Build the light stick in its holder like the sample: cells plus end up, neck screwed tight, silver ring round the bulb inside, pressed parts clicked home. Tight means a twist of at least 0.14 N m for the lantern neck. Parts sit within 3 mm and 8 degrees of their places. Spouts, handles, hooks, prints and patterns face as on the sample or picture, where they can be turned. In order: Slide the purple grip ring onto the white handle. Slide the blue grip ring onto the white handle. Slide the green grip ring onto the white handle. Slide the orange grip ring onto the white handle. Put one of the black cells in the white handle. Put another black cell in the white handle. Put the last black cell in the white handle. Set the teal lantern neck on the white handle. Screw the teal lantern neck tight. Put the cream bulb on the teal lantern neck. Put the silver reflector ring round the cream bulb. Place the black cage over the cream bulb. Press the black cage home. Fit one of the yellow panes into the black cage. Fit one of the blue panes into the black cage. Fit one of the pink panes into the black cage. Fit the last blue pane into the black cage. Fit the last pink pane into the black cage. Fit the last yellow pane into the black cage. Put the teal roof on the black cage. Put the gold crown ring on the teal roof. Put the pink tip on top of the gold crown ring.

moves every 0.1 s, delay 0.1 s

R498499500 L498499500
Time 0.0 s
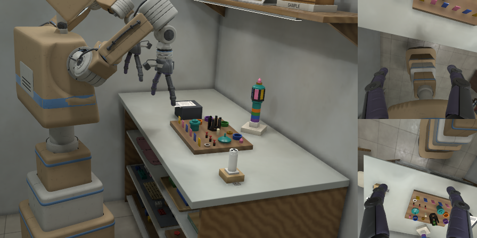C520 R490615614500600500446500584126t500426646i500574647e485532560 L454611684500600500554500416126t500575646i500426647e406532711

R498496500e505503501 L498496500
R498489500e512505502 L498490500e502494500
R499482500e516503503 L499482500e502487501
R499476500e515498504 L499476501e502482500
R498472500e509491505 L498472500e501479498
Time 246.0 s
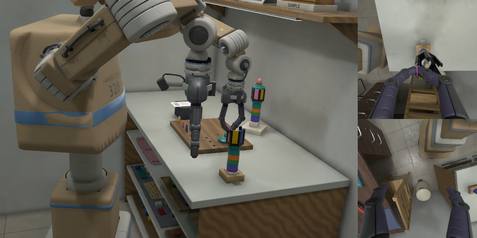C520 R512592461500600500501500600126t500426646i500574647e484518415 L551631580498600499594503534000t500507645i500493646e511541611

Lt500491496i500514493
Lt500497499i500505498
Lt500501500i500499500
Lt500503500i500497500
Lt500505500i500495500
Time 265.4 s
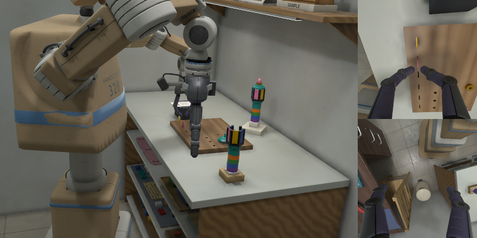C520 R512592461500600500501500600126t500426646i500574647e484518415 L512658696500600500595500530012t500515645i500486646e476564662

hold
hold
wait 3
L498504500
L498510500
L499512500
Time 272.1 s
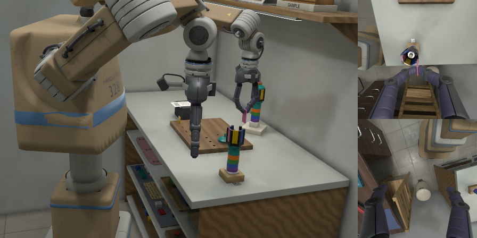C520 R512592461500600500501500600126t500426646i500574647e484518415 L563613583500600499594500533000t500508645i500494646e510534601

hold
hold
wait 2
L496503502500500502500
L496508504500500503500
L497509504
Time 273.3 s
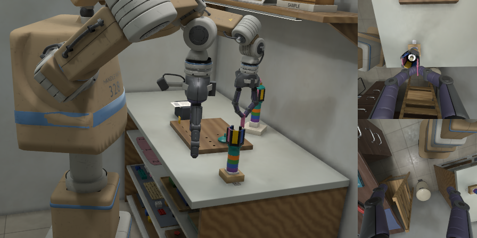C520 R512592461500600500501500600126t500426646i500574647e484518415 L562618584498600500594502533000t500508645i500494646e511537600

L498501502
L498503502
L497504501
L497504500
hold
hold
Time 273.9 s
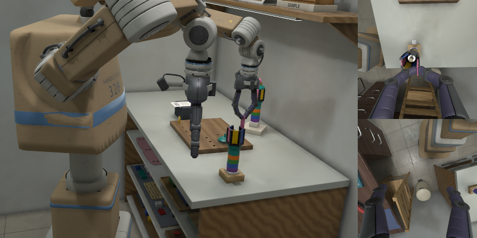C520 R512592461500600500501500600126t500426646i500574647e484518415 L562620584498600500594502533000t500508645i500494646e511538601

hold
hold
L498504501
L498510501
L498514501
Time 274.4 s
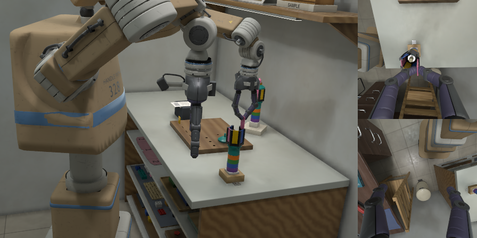C520 R512592461500600500501500600126t500426646i500574647e484518415 L562621584498600500594502533000t500508645i500494646e511539601

L497516501
L497516501
L498513501
L498510500
L498506500
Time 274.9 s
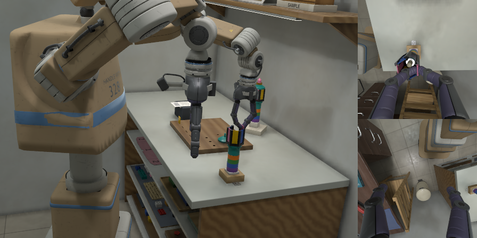C520 R512592461500600500501500600126t500426646i500574647e484518415 L562629584497600500594503533000t500508645i500494646e513544602

hold
L498500501
hold
hold
Lt500491496i500512495
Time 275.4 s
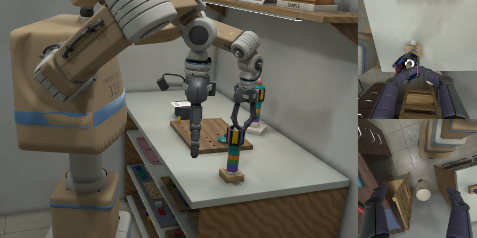C520 R512592461500600500501500600126t500426646i500574647e484518415 L562631584498600500594502533000t500508645i500494646e513545602

Lt500497499i500504499
Lt500501500i500499500
Lt500503500i500497500
Lt500505500i500495500
hold
Lt500502500i500496500
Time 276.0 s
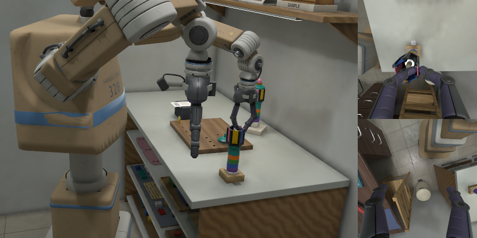C520 R513592461500600500501500600126t500426646i500574647e484518415 L562631584498600500594502533006t500512645i500490646e513545601

Lt500501500i500497500
hold
hold
L498497501i500499500
L497491501
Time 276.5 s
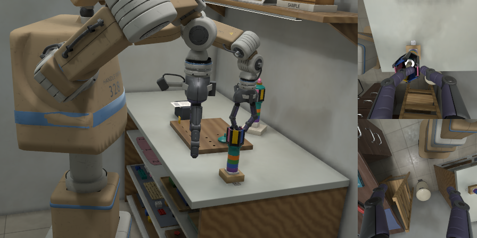C520 R512592461500600500501500600126t500426646i500574647e484518415 L562631584498600500594502533011t500514645i500486646e513545602

L496484502500501500500t500501500
L492479511500502500500
L487479522500504500500
L481492533500506499500
L477510539500506499500
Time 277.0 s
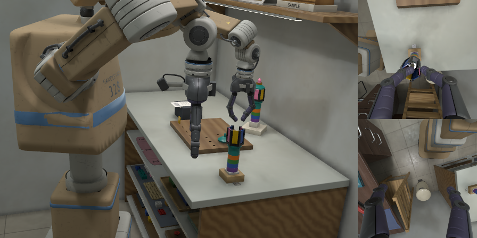C520 R512592460500600500501500600126t500426646i500574647e484518415 L559623591498600500596502529012t500515645i500486646e511539608

L478528537500506500500
L482539531500506500500
L485543526500505499500
L486541524500504499500
L487536521500504499500
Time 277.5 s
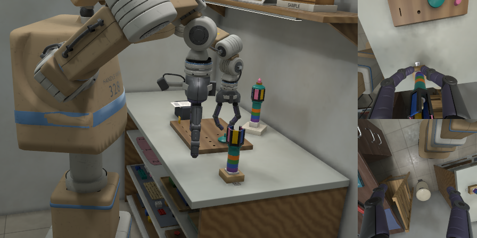C520 R513592461500600500501500600126t500426646i500574647e484518415 L550641608499600500598501519012t500515645i500486646e506545629

L488531519500503499500
L491522514500502500500
L494513508
L497505503500501499500
L498500501
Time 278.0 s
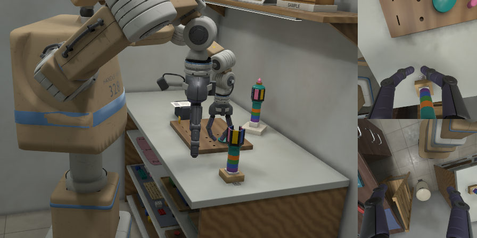C520 R512592461500600500501500600126t500426646i500574647e484518415 L546655616500600500599500514012t500515645i500486646e504554635

hold
hold
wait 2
L500498499
L500498498
hold
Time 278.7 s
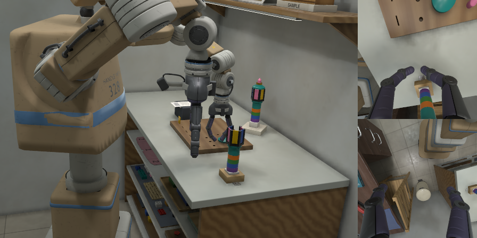C520 R512592461500600500501500600126t500426646i500574647e484518415 L546655616500600500599500514012t500515645i500486646e503554635

hold
hold
B500501500
B498507502
B496517505
B494527508
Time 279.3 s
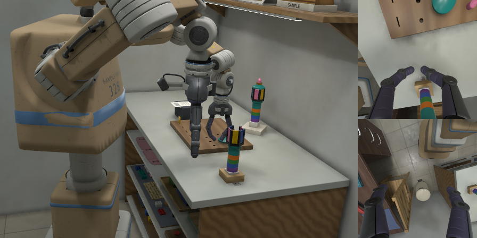C520 R512593462500600500500500600126t500426646i500574647e484518417 L545654618500600500599500514012t500515645i500486646e503554637

B493536511
B491544514
B489550516
B487556517
B487558518
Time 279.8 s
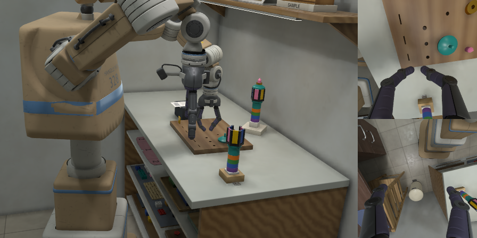C520 R510592490500600500495500600126t500426646i500574647e485518440 L535655647500600500598500519012t500515645i500486646e493554660

B487559518
B487560519
B487558518
B488554517
B489550515
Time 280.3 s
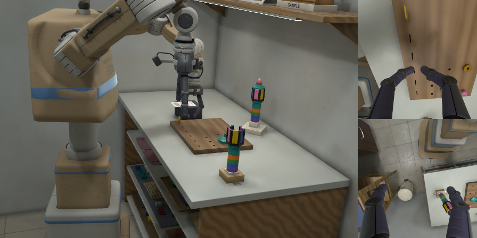C520 R505592527500600500489500599126t500426646i500574647e483518475 L520655685500600500597500526012t500515645i500486646e477554695

B490542513
B492535511
B495525508
B497515504
hold
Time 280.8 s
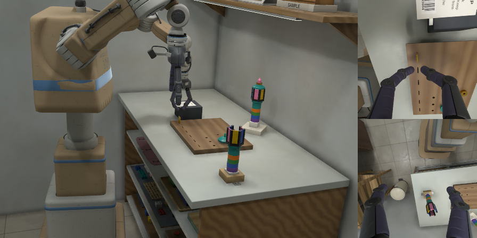C520 R501592550500600500484500599126t500426646i500574647e480518499 L509655708501600500595500530012t500515645i500486646e465554719

hold
hold
hold
hold
hold
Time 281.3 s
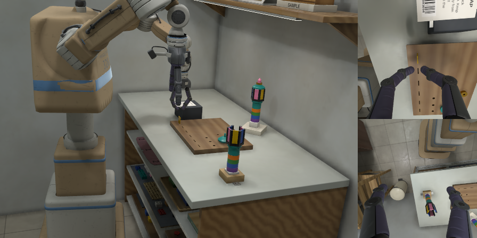C520 R501592549500600500484500599126t500426646i500574647e480518500 L508655708500600500595500530012t500515645i500486646e464554720

hold
hold
hold
hold
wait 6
L499504501
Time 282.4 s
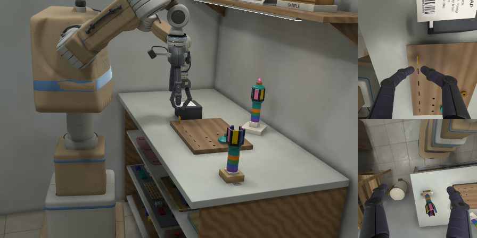C520 R501592550500600500484500599126t500426646i500574647e480518500 L508655708500600500595500530012t500515645i500486646e464554720

L498509502
L498514503e502516499
L498516503e502517498
L498516502e502515497
L499513500
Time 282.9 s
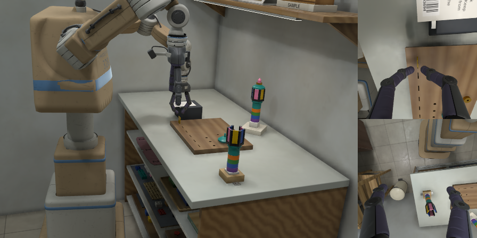C520 R501592550500600500484500599126t500426646i500574647e480518500 L508661709500600500595500530012t500515645i500486646e464559720

L499511500
L499507500
hold
L499500499
hold
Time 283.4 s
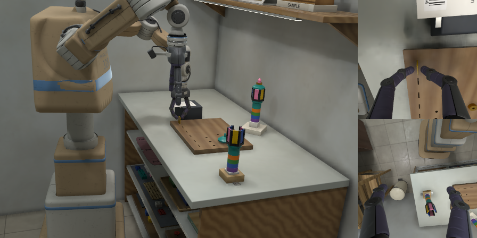C520 R501592550500600500484500599126t500426646i500574647e480518500 L508666710500600500595500530012t500515645i500486646e465563719

hold
Lt500496500i500505500
hold
Li500505500
Lt500496501i500505500
Li500505500
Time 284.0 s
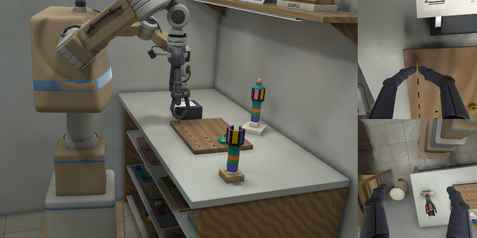C520 R501592550500600500484500599126t500426646i500574647e480518500 L508667710500600500595500530004t500511646i500491647e465563719

Lt500496500i500505500
Lt500497498i500504498
Lt500493496i500511494
Lt500488494i500518490
Lt500488494i500518490
Lt500488494
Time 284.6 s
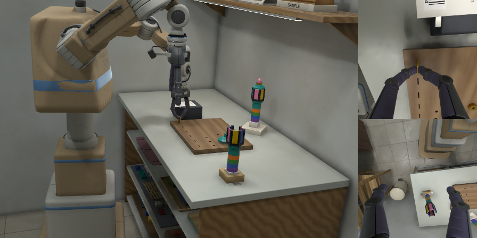C520 R501592550500600500484500599126t500426646i500574647e480518500 L508667710500600500595500530000t500508646i500494646e465563719

L499493500
L499487500
L499484499
L499482500500501500500
L500475499500506501500
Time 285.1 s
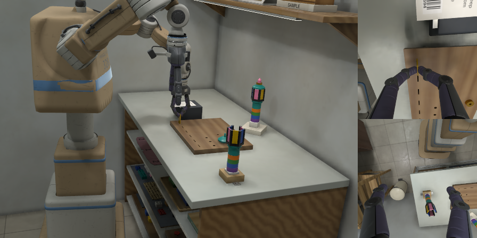C520 R501592550500600500484500599126t500426646i500574647e480518500 L508662710501600500595499530000t500508645i500494646e464561720

L503467499500513501500
L507461498500523500500
L509458498500530500500e503478494
L510455498500534500500
L510455498500534500500
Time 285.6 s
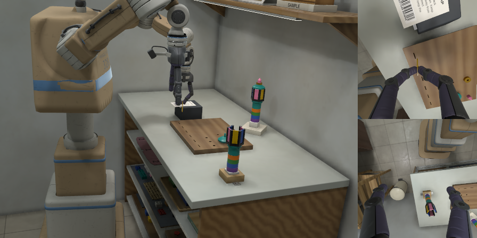C520 R501592550500600500484500599126t500426646i500574647e480518500 L511647709500600500600500505000t500508645i500494646e463550720

L510455498501534500500
L510457497501533500500
L509459498500531500500
L508462498500529501500
L506472499500521501500
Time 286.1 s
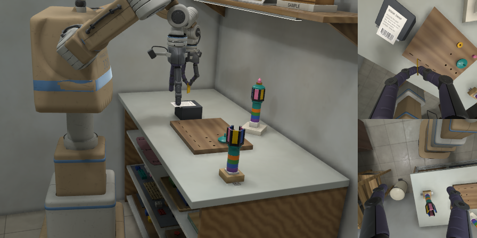C520 R501592550500600500484500599126t500426646i500574647e480518500 L518621708501600500580499440000t500508645i500494646e464535713

L504481499500514500500
L500491500500507500500
L498497500
hold
hold
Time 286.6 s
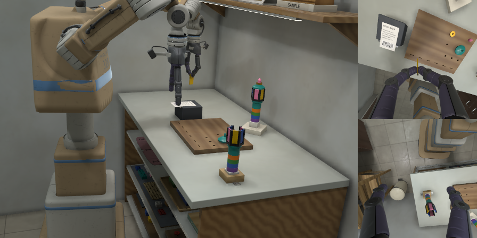C520 R501592550500600500484500599126t500426646i500574647e480518500 L520613708500600500564500423000t500508645i500494646e465530708

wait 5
B500500498
L498499500 B500500491
B499500480
L498499499 B498500469
B498500459
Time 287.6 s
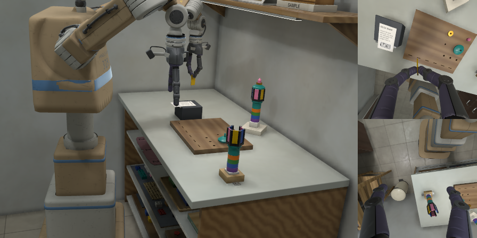C520 R500592548500600500486500599126t500426646i500574647e477518498 L522613706500600500562500422000t500508645i500494646e468530707

B498499451
B498499443
B498500436
B497500430
B497499425
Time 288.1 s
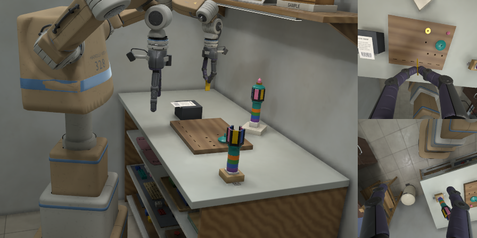C520 R485592531500600500507500600126t500426646i500574647e454518487 L539613681500600500545500411000t500508645i500494646e486530694

B497499422
B496499421
L498499500500500499500 B496499420
B497499422
B497500425
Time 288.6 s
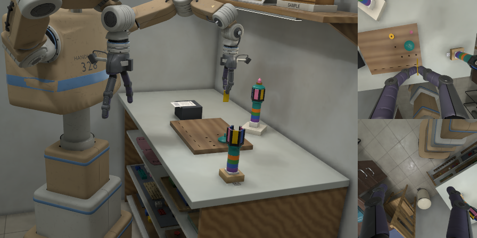C520 R459592512500600500536500593126t500426646i500574647e417518480 L554613640500600500517500401000t500508645i500494646e508530668

B497500430
B497499436
B498499444
B498500450
B498500461
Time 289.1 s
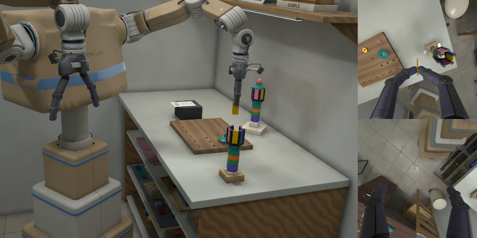C520 R433592503500600500558500581126t500426646i500574647e384518483 L558613602500600500491500400000t500508645i500494646e520530642

B499500471
B499500481
B499500490
hold
hold
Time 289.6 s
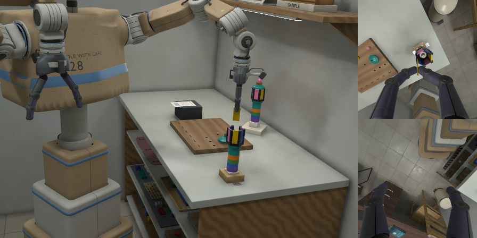C520 R423592502500600500566500575126t500426646i500574647e372518486 L557613588500600500481500402000t500508645i500494646e523530631

hold
hold
hold
hold
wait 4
L500503501
